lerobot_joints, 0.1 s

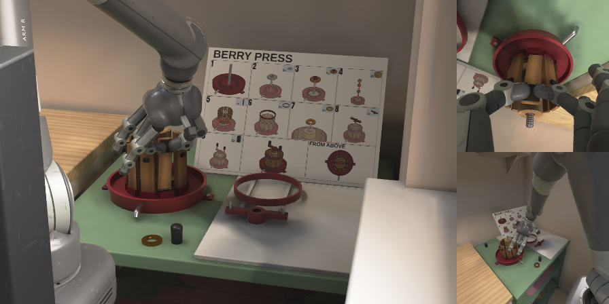R joints -47 22 -71 122 43 59 158, 565 -44 129, 36 25 -90, -59 81 -2, 4, tips 0 -17 158, 30 95 176, 0 11 160, -30 94 176. Torso joints 624. Base. Camera -818 -510 683, 91 22 -36, 24 -97 1
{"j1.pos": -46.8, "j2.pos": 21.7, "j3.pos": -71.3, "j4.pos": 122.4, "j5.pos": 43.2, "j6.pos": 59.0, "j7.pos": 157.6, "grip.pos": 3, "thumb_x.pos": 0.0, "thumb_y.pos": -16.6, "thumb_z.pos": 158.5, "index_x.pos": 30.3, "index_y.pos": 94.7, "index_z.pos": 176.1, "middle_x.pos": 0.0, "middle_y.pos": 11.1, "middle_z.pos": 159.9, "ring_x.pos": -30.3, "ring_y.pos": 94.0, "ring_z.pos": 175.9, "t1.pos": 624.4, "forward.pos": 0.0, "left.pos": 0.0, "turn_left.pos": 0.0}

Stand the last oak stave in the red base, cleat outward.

{"j1.pos": -49.6, "j2.pos": 21.1, "j3.pos": -72.9, "j4.pos": 124.0, "j5.pos": 45.0, "j6.pos": 55.1, "j7.pos": 158.7, "grip.pos": 0, "thumb_x.pos": 0.0, "thumb_y.pos": -12.0, "thumb_z.pos": 155.7, "index_x.pos": 30.3, "index_y.pos": 95.6, "index_z.pos": 176.0, "middle_x.pos": 0.0, "middle_y.pos": 4.1, "middle_z.pos": 156.0, "ring_x.pos": -30.3, "ring_y.pos": 94.0, "ring_z.pos": 175.9, "t1.pos": 624.4, "forward.pos": 0.1, "left.pos": 0.0, "turn_left.pos": 0.0}
